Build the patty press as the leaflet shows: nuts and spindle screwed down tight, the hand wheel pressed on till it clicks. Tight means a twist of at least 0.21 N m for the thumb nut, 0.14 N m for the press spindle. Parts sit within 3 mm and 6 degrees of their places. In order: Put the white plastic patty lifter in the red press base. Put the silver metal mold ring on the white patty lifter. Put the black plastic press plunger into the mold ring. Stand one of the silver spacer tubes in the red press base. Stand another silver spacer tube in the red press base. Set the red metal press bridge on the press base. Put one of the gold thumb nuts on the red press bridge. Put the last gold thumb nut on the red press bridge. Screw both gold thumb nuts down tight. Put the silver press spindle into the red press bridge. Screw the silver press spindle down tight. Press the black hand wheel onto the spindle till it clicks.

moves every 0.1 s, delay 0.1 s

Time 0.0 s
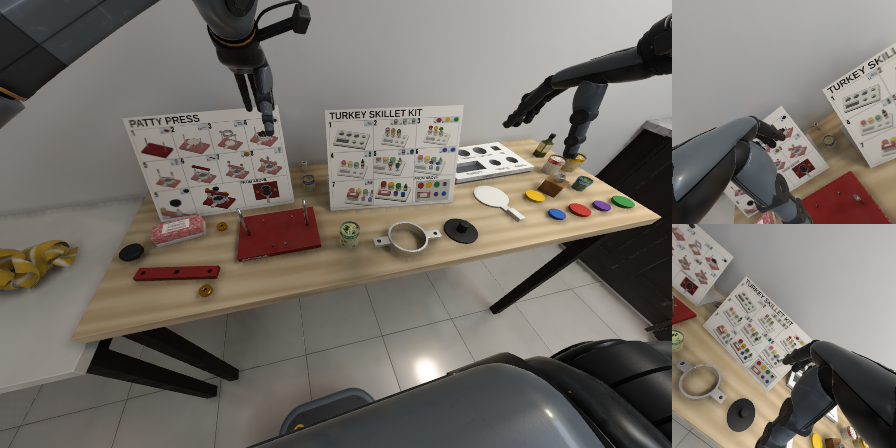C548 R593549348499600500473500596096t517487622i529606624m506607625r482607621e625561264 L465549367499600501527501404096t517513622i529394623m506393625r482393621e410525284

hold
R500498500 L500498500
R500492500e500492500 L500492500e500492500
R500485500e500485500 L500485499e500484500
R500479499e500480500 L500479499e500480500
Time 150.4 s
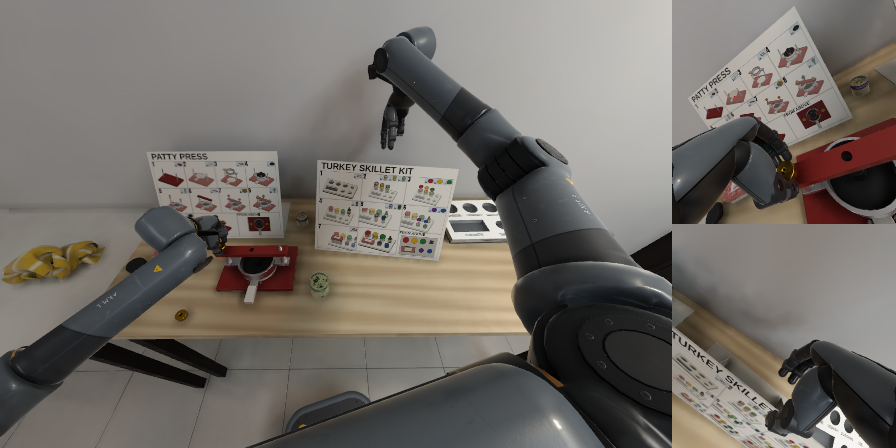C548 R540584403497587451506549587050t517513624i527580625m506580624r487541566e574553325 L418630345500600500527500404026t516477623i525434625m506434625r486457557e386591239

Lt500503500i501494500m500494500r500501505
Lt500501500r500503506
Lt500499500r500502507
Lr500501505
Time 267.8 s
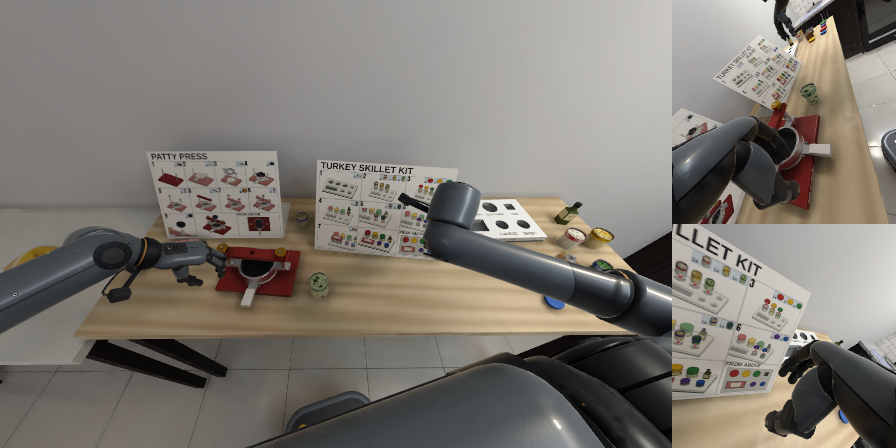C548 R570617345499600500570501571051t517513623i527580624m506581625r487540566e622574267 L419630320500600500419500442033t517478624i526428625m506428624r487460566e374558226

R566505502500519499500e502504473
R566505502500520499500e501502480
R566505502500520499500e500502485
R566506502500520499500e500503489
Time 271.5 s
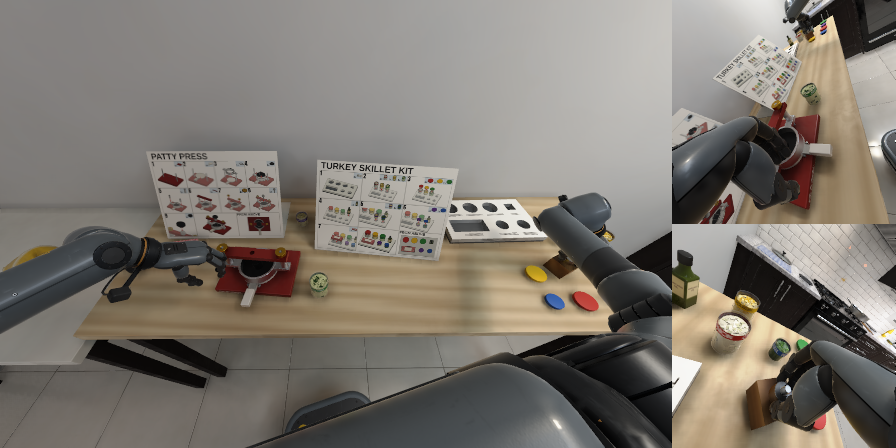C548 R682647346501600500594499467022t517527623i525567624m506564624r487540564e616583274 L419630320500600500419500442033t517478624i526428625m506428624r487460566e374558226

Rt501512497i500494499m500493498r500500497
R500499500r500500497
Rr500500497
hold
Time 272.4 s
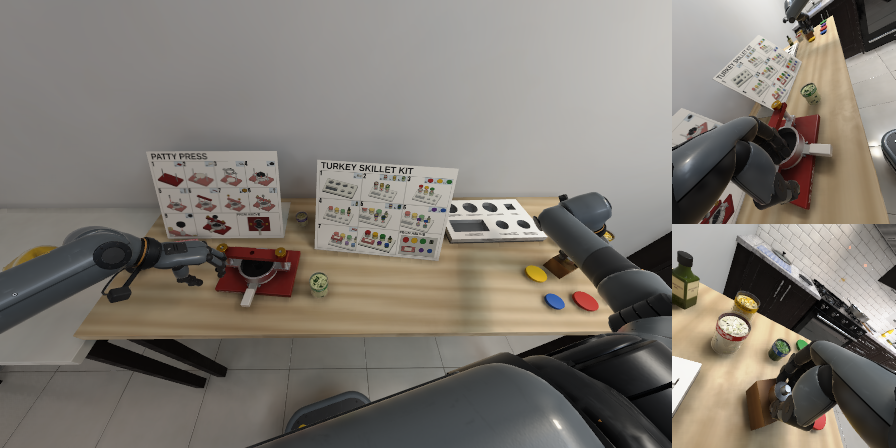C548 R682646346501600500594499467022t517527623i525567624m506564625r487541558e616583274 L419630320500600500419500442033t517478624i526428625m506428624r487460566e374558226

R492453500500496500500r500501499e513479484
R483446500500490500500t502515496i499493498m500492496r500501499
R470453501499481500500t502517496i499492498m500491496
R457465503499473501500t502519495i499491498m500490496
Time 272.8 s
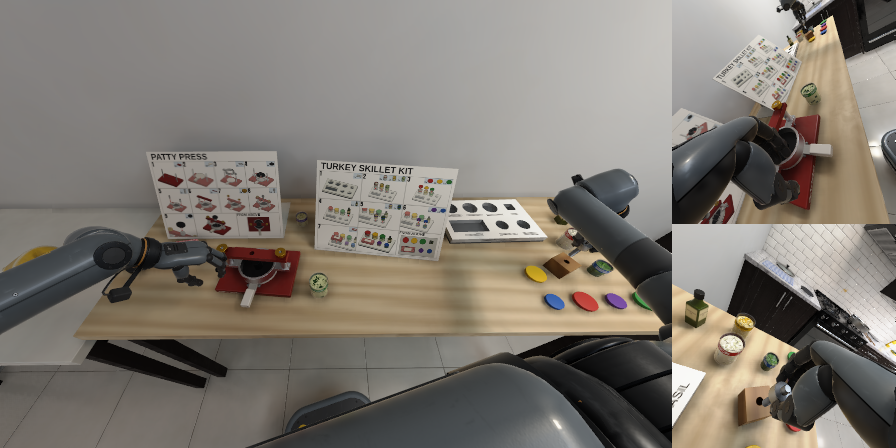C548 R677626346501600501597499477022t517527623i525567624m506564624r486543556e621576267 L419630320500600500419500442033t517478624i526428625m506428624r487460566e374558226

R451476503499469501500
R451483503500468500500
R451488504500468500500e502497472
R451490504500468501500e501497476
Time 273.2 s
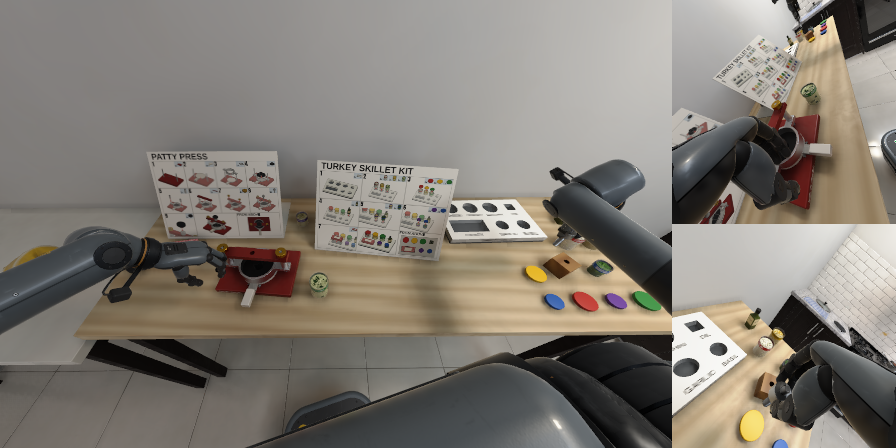C548 R654616348502600500596498529021t517527623i525567625m506564625r486543556e625572249 L419630320500600500419500442033t517478624i526428625m506428624r487460566e374558226

R451492504499468501500e500498480
R451493503500468501500e499500483
R451494503500468501500e499500485
R451496504500467500500e499499489
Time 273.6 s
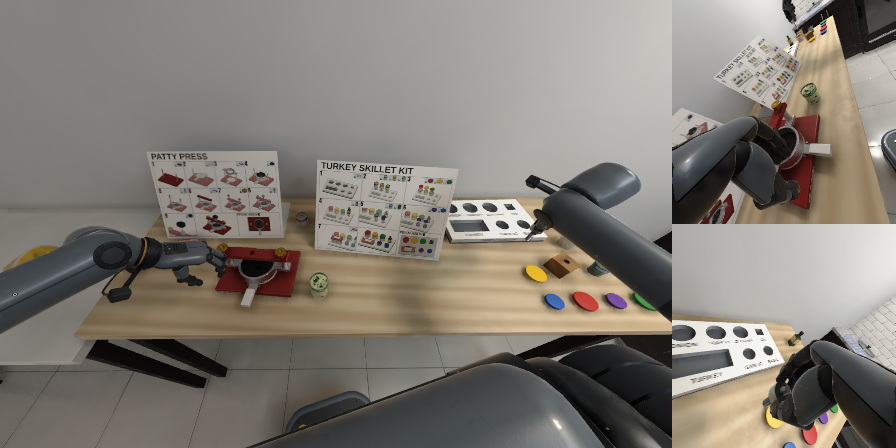C548 R636613350501600500575499566021t517527623i525567625m506564625r486543556e625572243 L419630320500600500419500442033t517478624i526428625m506428624r487460566e374558226

R451497504500468500500e500497491
R451497504500468501500
R451498504500468501500
R451498504500468501500
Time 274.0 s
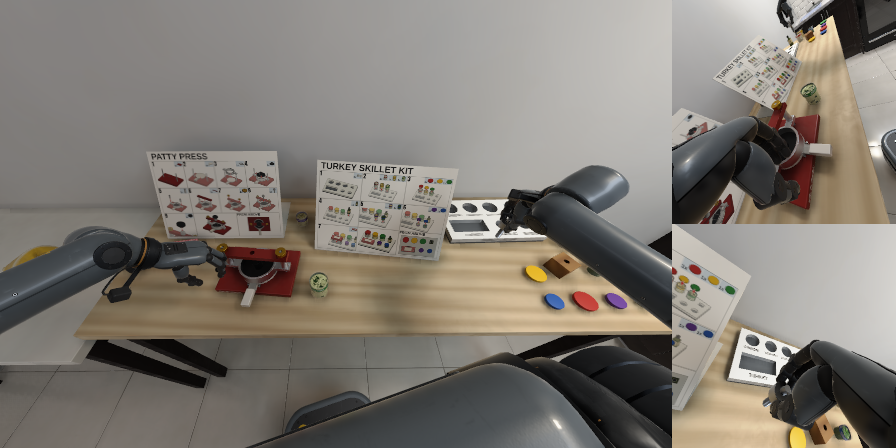C548 R612612352501600500530499595021t517527623i525567625m506564625r486543556e625570240 L419630320500600500419500442033t517478624i526428625m506428624r487460566e374558226

R451498504500468501500
R451499504500468501500e503491512
R451500504500468501500e504487515
R451500503500468501500
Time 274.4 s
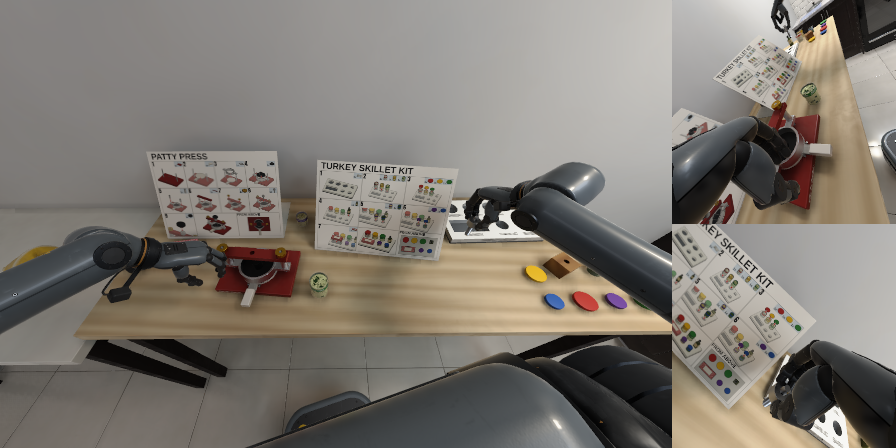C548 R593611353501600500489500599021t517527623i525567625m506564625r486543556e626568243 L419630320500600500419500442033t517478624i526428625m506428624r487460566e374558226

R452500504500468500500
R452501504500468500500
R452501504500468501500
R452501504500468502500
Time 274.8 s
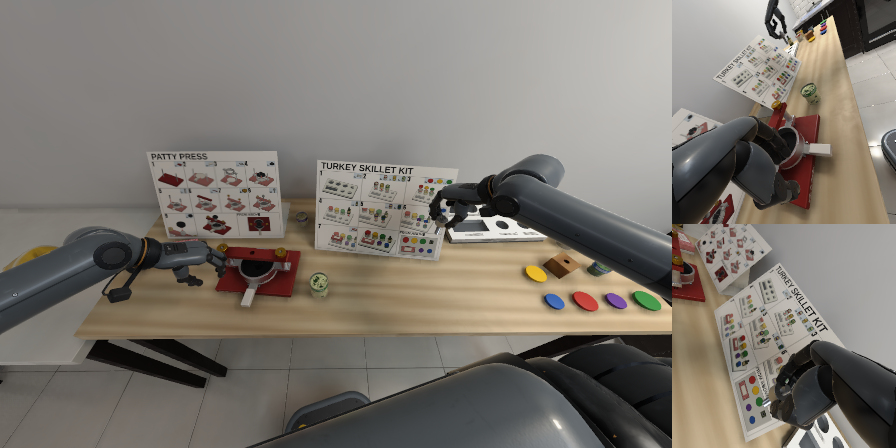C548 R569612355501600500439501579021t517527623i525567625m506564625r486543556e626560258 L419630320500600500419500442033t517478624i526428625m506428624r487460566e374558226

R460501504500473501500
R471500503501481501500
R484500502501489501500e496491516
hold
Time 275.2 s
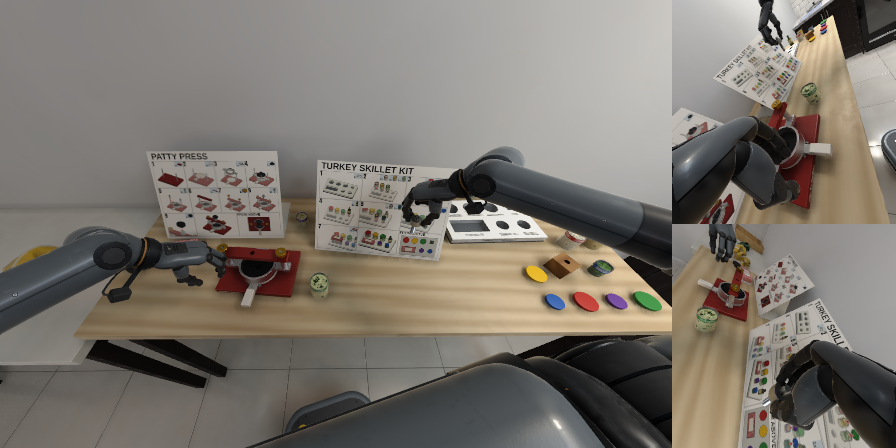C548 R556612356500600500418500557021t517527623i525567625m506564625r486543556e624553269 L420630320500600500419500442033t517478624i526428625m506428624r487460566e374558226

hold
hold
R500499500
B500500506
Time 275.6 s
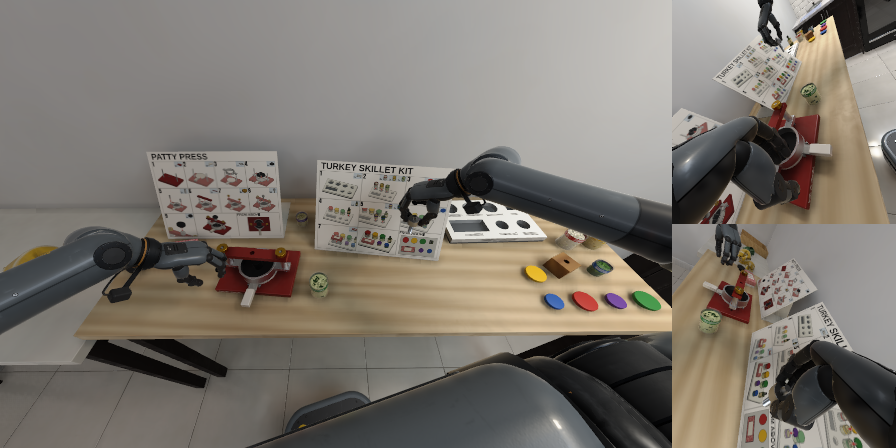C548 R556613357500600501417500556021t517527623i525567625m506564625r486543556e624553270 L419630320500600500419500442033t517478624i526428625m506428624r487460566e374558226

B500500518
R499499500 L499500499 B500500534
R498499500 B500500548
R497499500 B500500558
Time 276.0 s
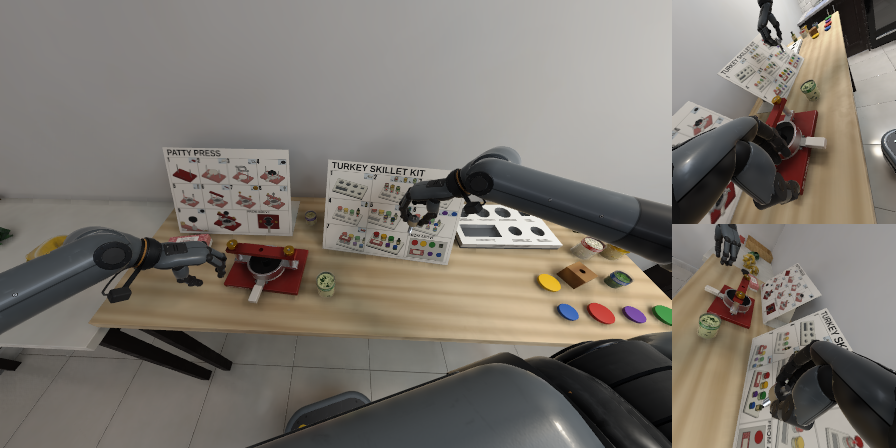C548 R555613357499600501417499556021t517527623i525567625m506564625r486543556e624553270 L419630320500600500419500442033t517478624i526428625m506428624r487460566e373558226

L498500499 B500500566
B500500571
B500500572
R500499499 B500500571
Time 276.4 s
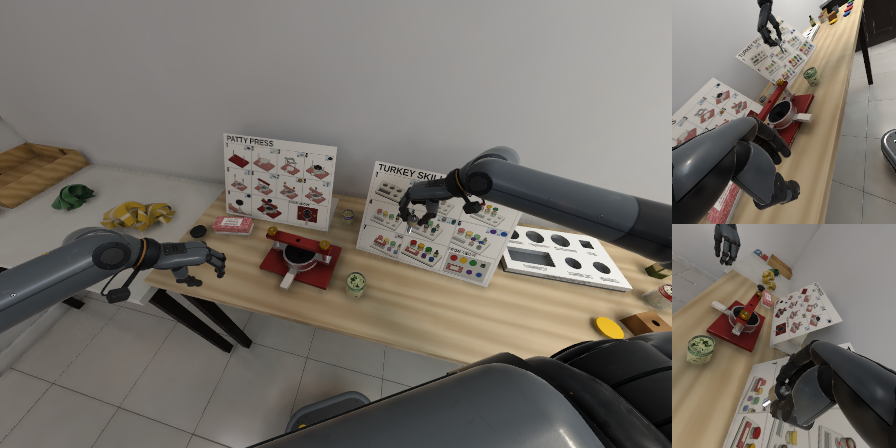C548 R555613357500600501417499556021t517527623i525567625m506564625r486543556e626553267 L419630319500600500419500442033t517478624i526428625m506428624r487460566e374558229

B500500567
B500500560
B500500549
B500500536
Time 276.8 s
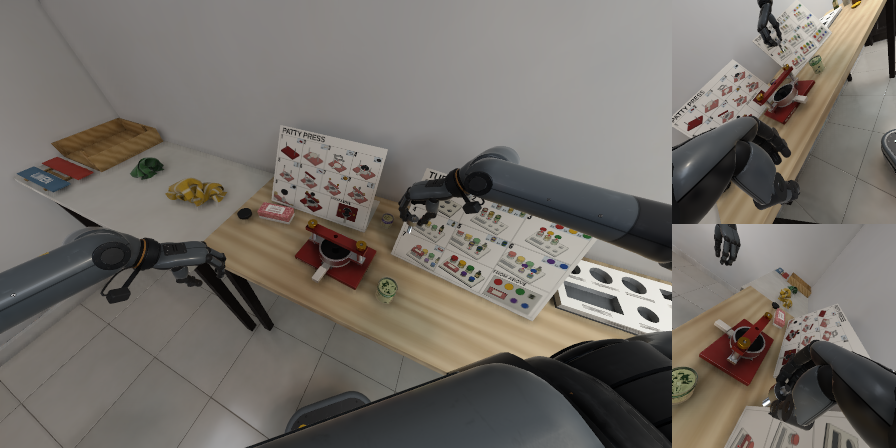C548 R555612357500600501417500556021t517527623i525567625m506564625r486543556e624553270 L419630320500600500419500442033t517478624i526428625m506428624r487460566e374558226

R502500500 B500500521
L502499500 B500500508
R503500499 L502500501
L502500501
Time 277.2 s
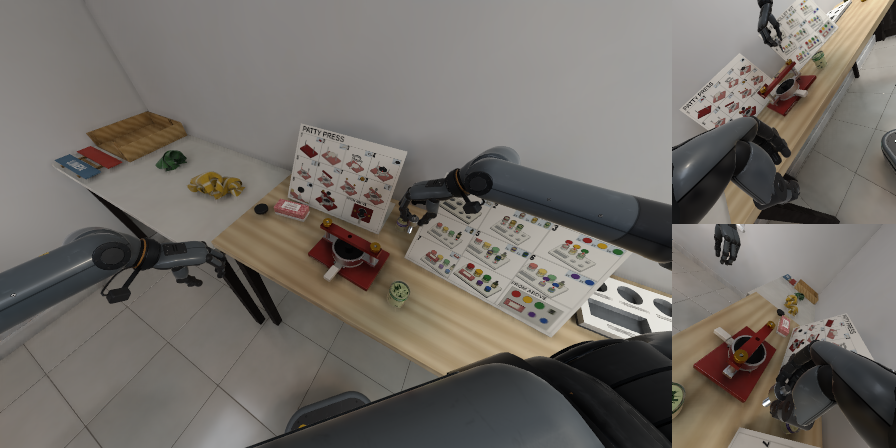C548 R556613357500600501417499556021t517527623i525567625m506564625r486543556e624553270 L419630320500600500419500442033t517478624i526428625m506428624r487460566e374558226

hold
hold
R498499500500499500500
R493498501500492500500
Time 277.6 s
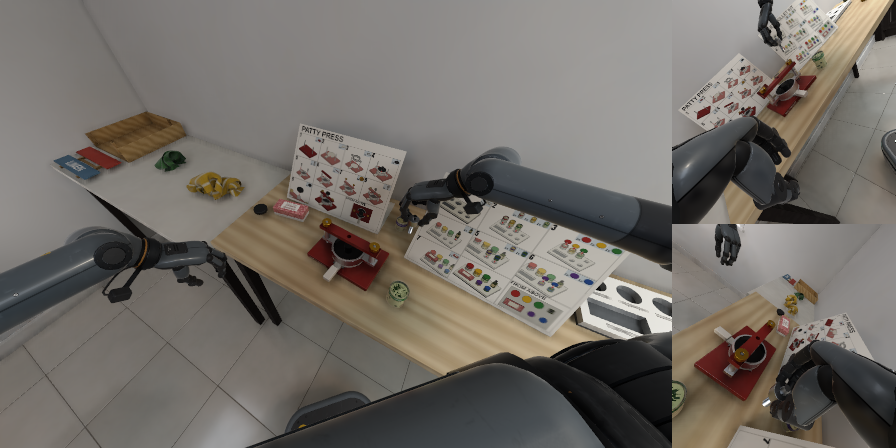C548 R556613356500600501417499556021t517527623i525567625m506564625r486543556e624553270 L420630320500600500419500442033t517478624i526428625m506428624r487460566e374558226

R488497502500484500500
R482496503500477500500
R477495503500472500500
R475495502500470500500
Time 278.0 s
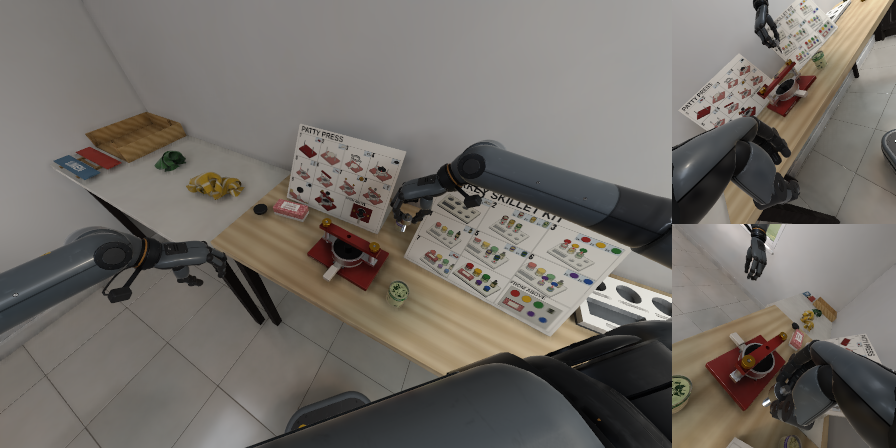C548 R548611357500600500403499526021t517527623i525567625m506564625r486543556e621558280 L419630320500600500419500442033t517478624i526428625m506428624r487460566e374558226

R474495501500470500500
R475495502500470500500
R475496502500471500500
R475497502500471500500
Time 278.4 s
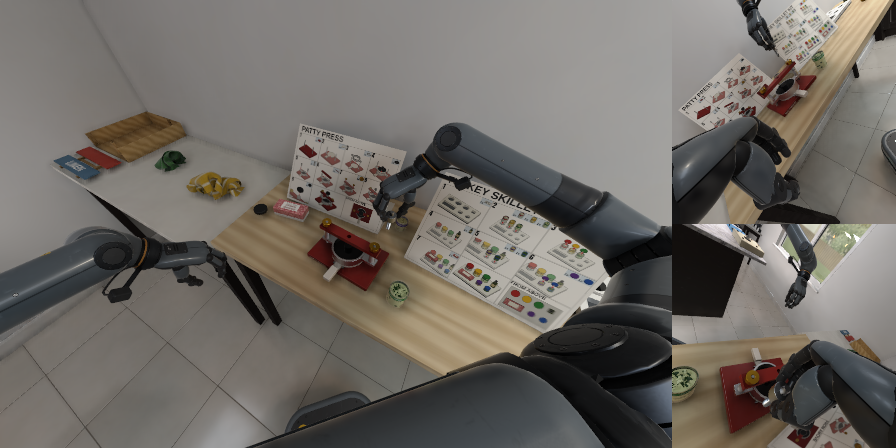C548 R536610358499600500402499480021t517527623i525567625m506564625r486543556e611569295 L419630320500600500419500442033t517478624i526428625m506428624r487460566e374558226

R475498502500471500500
R475499502500471500500
R475500501500471500500
R475501501500471500500
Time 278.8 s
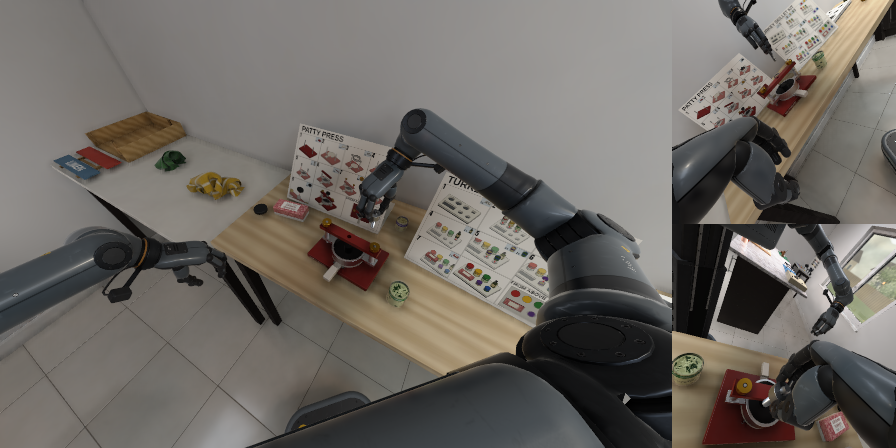C548 R527610359499600499417499444021t517527623i525567625m506564625r486543556e600573305 L420630320500600500419500442033t517478624i526428625m506428624r487460566e374558226

R475503502501470500500e463499526
R474507502501470500500e465489525
R475510501500472499500e467482523
R482515501500479499500e475486516
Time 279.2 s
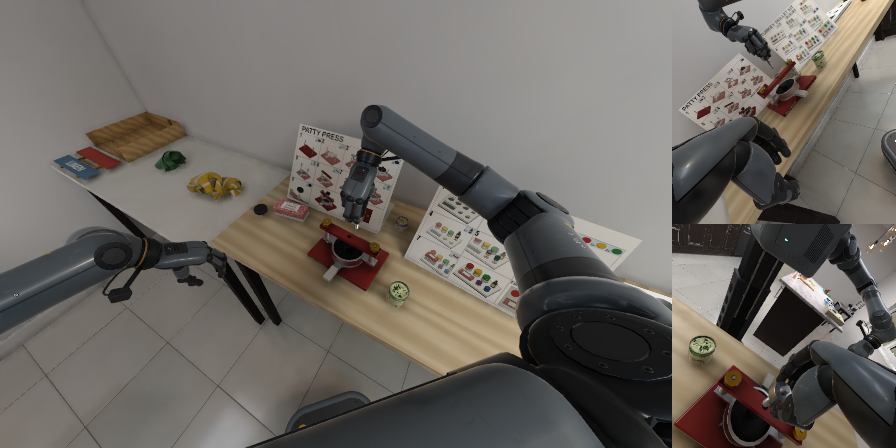C548 R514613359500600499456499410021t517527623i525567625m506564625r486543556e580571319 L420630320500600500419500442033t517478624i526428625m506428624r487460566e374558226

R489517502500486500500e483492509
R496511501e492496504
R499503500
R501500499501500500500
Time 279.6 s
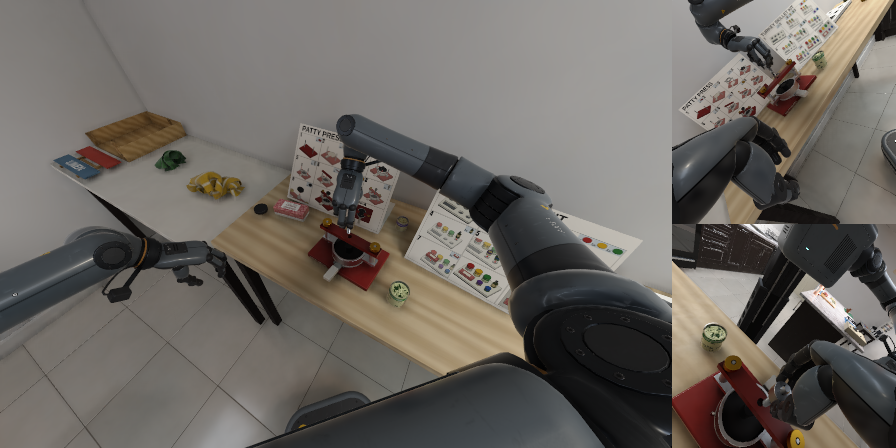C548 R511618360500600499467499406021t517527623i525567625m506564625r486543556e576568321 L420630320500600500419500442033t517478624i526428625m506428624r487460566e374558226

hold
hold
hold
R501500499499500500500
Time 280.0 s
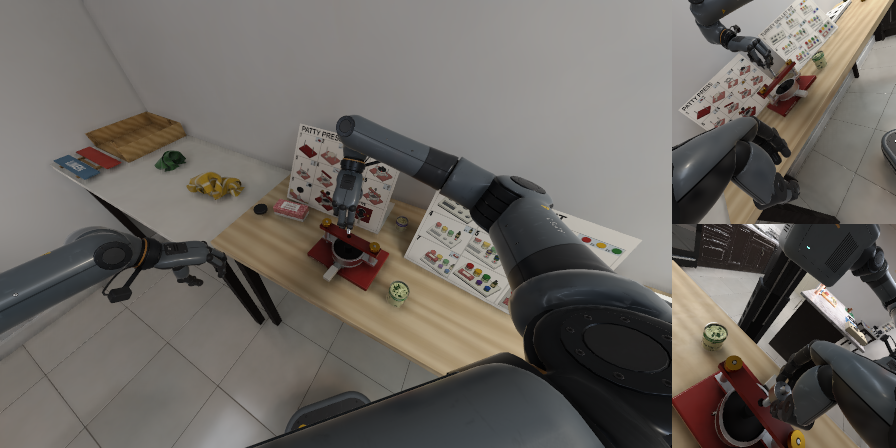C548 R511618360500600500468500405021t517527623i525567625m506564625r486543556e576568322 L420630320500600500419500442033t517478624i526428625m506428624r487460566e374558226

R502500497498500500500
R501501497498500500500
R500503499
R500505500
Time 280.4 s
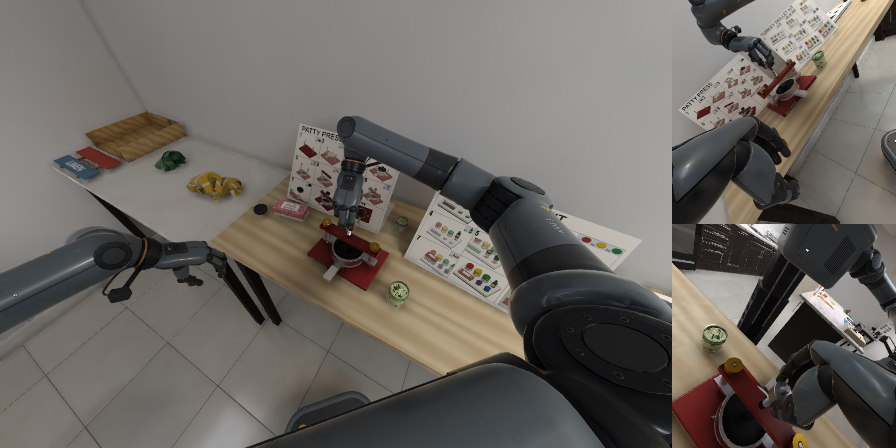C548 R511619359500600497468497405021t517527623i525567625m506564625r486543556e576569321 L420630320500600500419500442033t517478624i526428625m506428624r487460566e374558226

R500505500
R500505500
R500504500
R500504499
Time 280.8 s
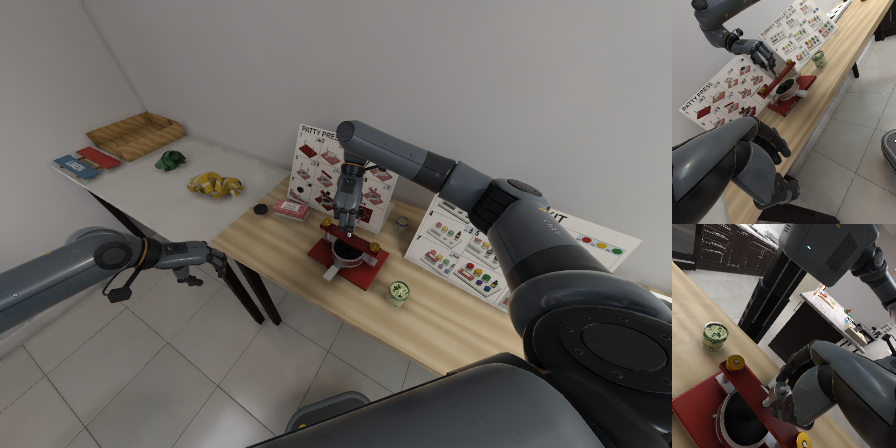C548 R511621359500600497468497405021t517527623i525567625m506564625r486543556e575570321 L420630320500600500419500442033t517478624i526428625m506428624r487460566e374558226

R500504499
R499505500
R500505500
R500505500
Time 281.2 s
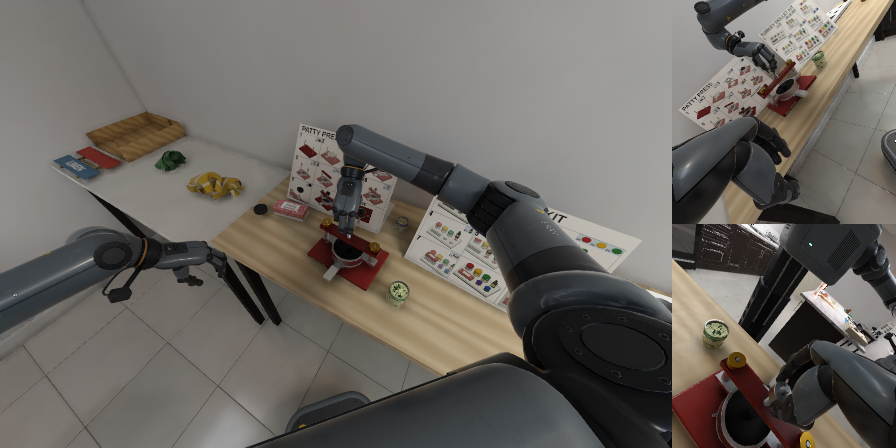C548 R511623359500600497468497405021t517527623i525567625m506564625r486543556e575571321 L420630320500600500419500442033t517478624i526428625m506428624r487460566e374558226

R500504500
R500504500
R500504499
R500505499
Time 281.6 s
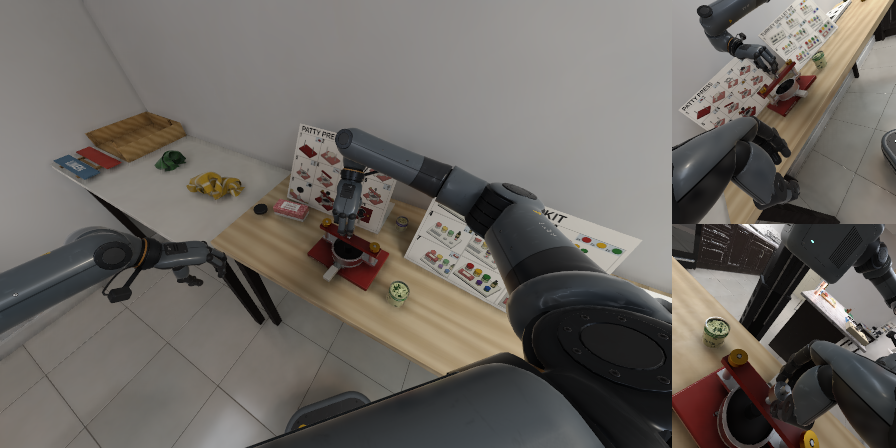C548 R511626359500600497467497405021t517527623i525567625m506564625r486543556e574572321 L420630320500600500419500442033t517478624i526428625m506428624r487460566e374558226

R500505500
R500505500
R500504500
R500504500
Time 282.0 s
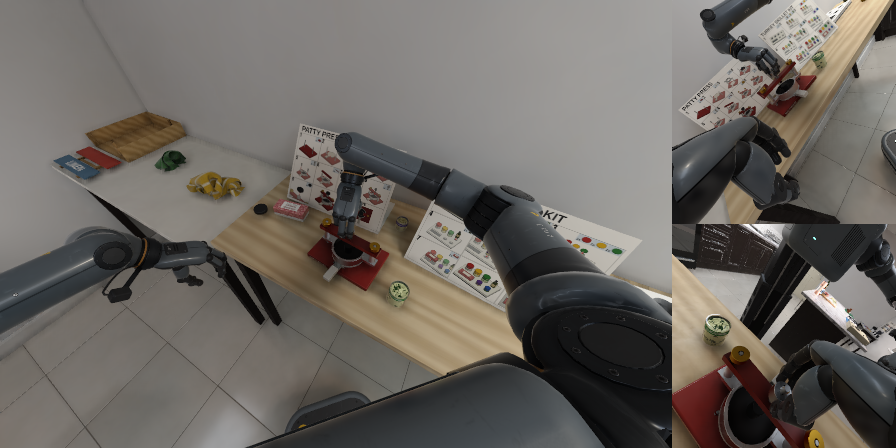C548 R511628359500600497468497405021t517527623i525567625m506564625r486543556e574573321 L420630320500600500419500442033t517478624i526428625m506428624r487460566e374558226

R500504500
R500505500
R500504500
R500499500
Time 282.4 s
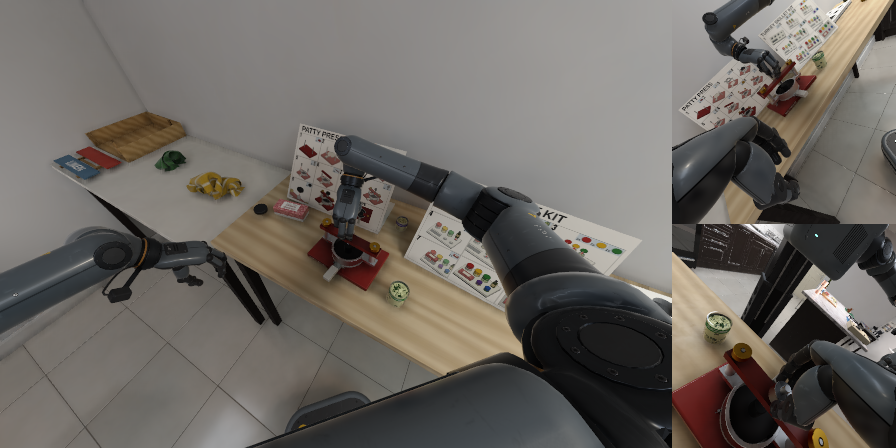C548 R511630359500600497468497405021t517527623i525567625m506564625r486543556e574573321 L420630320500600500419500442033t517478624i526428625m506428624r487460566e374558226

hold
R500500500
hold
hold
hold
